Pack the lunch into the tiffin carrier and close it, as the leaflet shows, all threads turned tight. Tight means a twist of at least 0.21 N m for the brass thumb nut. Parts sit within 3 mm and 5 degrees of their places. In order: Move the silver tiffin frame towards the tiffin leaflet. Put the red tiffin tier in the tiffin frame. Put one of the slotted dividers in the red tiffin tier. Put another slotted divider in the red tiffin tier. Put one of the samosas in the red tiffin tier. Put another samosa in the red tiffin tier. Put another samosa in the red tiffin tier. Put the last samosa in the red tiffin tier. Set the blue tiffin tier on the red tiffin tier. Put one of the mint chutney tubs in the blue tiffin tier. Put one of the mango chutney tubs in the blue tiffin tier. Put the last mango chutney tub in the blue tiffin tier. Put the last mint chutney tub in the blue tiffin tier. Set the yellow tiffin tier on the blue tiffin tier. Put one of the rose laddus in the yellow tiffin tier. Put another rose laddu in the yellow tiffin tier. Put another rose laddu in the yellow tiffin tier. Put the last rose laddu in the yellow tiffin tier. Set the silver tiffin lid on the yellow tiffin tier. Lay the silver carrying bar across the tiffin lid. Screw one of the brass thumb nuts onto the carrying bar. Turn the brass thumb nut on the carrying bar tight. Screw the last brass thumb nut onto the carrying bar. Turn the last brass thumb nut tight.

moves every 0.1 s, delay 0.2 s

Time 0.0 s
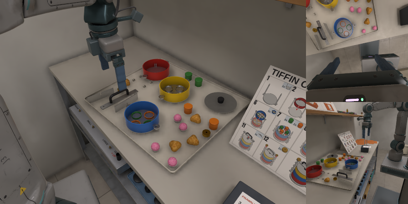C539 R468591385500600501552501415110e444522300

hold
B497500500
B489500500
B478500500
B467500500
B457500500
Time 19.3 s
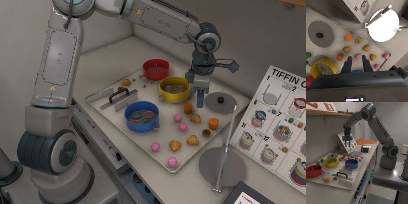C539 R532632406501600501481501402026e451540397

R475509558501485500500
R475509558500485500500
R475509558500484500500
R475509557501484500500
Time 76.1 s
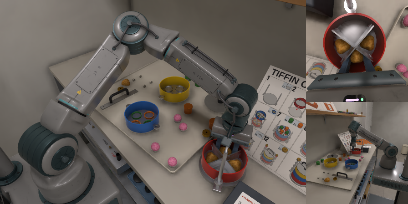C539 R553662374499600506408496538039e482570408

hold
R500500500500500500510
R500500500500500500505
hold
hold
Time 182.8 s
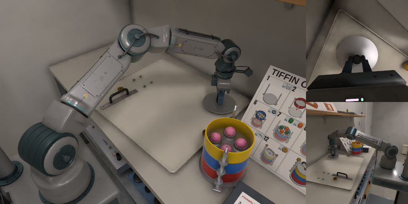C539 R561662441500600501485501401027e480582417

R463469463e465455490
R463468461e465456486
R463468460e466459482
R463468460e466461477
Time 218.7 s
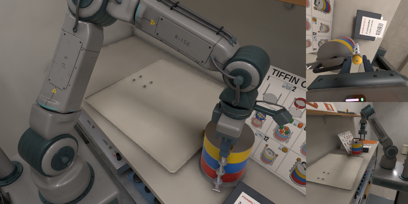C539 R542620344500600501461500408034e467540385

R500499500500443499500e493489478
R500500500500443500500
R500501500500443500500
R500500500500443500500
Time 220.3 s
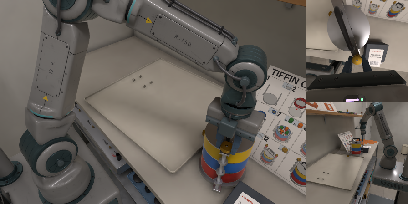C539 R542620345500600501575500434027e462531368

R500500500500558500500e507512524
R500500500500558501500
R500500500500557501500
R500500500500557501500e509517526
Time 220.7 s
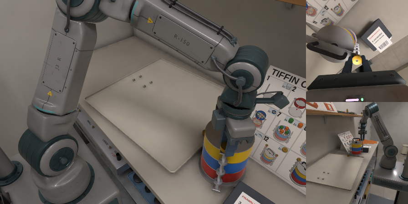C539 R542620345501600501499501400027e464535377

R500500501500557500500
R500500501499557500500e511521527
R500500501500557501500
R500500501500557501500e513525524
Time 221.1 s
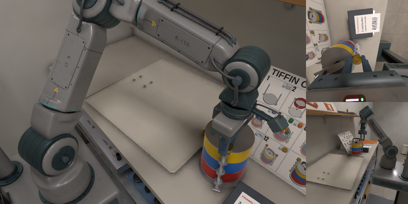C539 R542620344501600501424501435027e468542388

R500500501500557501500
R500500501500558501500
R501500501500558501500e514526518
R501500501500557501500
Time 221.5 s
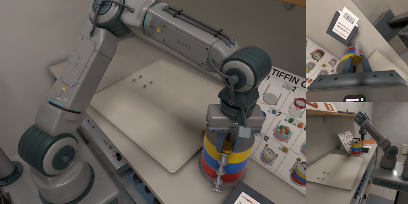C539 R542620344501600501401500515027e473552398

R501500501500557501500
R501500501500557501500e513527513
R501500501500557501500
R501500501500557500500
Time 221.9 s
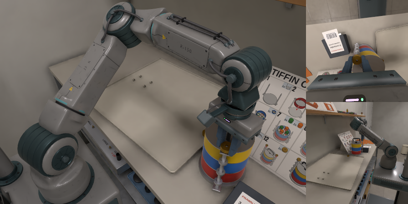C539 R541620344500600501447500585027e478563405

R501500501500554500500e512524507
R501499501500534500500
R501499501500512500500
hold
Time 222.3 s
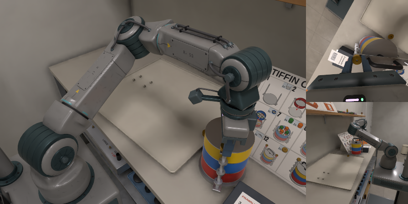C539 R542620344501600500523499597027e484574409

hold
R501499501500499500510
R500499501500499500507
hold
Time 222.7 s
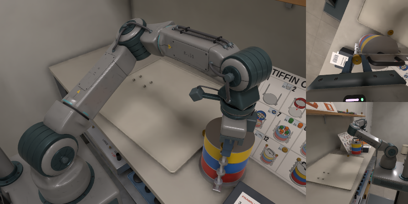C539 R542620344501600500528499596027e484575410

hold
R500501499500487500500
R500501500500465500500e494486496
R500500500500449500500
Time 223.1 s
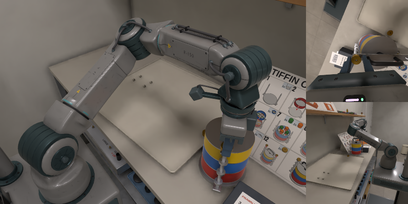C539 R542620345501600500525499597034e484575410

R500500499500443500500e488476491
R500500499500442500500
R500500500500443500500e487475488
R500499500500443499500
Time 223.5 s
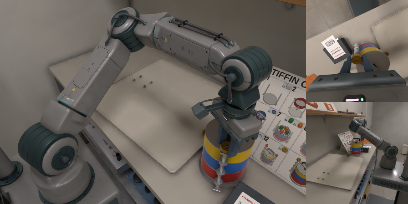C539 R542621345500600500452500588034e480567407

R500500500500443499500e487475486
R500500500500443500500
R500500500500443500500e489477481
R500500500500442500500
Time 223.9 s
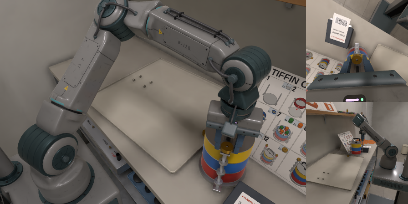C539 R542620345501600500402500522034e475556401

R499500499500443500500e489478478
R500499500500443500500
R500500500500443500500
R500500500500443500500e491482475
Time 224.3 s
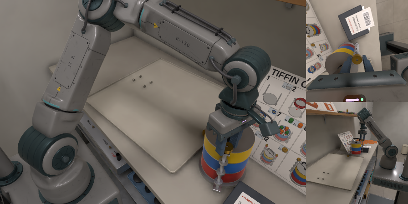C539 R542620344500600500420500440034e470546392

R500500499500443500500
R500500500501443500500e493486476
R500499500501443500500
R500500500500443500500
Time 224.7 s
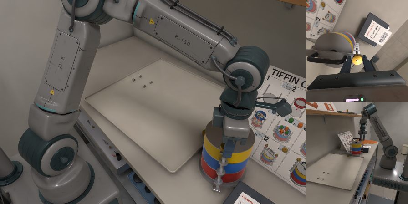C539 R542620345500600500493500400034e465537381

R500500500500443499500e494491480
R500500500500443499500
R500500500500442500500
R500500500500455500500
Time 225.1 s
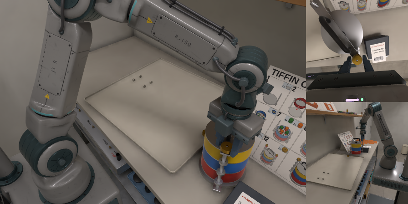C539 R542620345500600501570500429034e463532371

R500499500500479500500
R500500500500495500493
hold
R500500500500500500493
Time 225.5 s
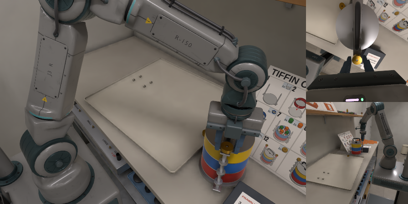C539 R542620345500600500596500473034e462530365

hold
R500500500500513500500e501502507
R500500500500536500500
R500500500500552500500
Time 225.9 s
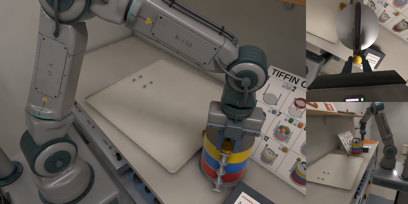C539 R542620345500600501596500471027e462530365

R500500500500557500500e504507519
R500500500500557500500
R500500500500557501500
R499500500500557501500e507513525
